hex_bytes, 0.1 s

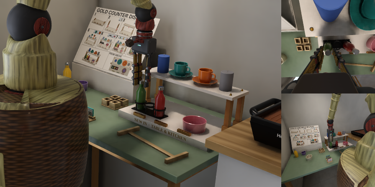R 32 513 1673, 0 100 0, 74 0 -68, 35. Base. Camera 635, 2 32 95, 100 -5 0

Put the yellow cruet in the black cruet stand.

800800800800800800B64800800800
